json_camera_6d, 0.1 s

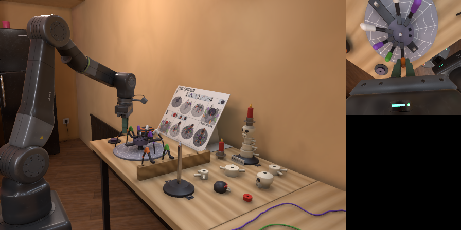R -219 70 1186, -5 97 22, -6 22 -97, 12. Base. Camera 427, 2 -98 -22
{"arm": {"position": [-0.219, 0.070, 1.186], "rotation": [0.997, 0.062, -0.043, -0.055, 0.216, -0.975], "gripper": 0.012}, "base": [0.000, 0.000, 0.000]}

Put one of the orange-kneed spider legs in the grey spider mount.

{"arm": {"position": [-0.219, 0.073, 1.187], "rotation": [0.997, 0.066, -0.042, -0.055, 0.217, -0.975], "gripper": 0.000}, "base": [0.000, 0.000, 0.000]}
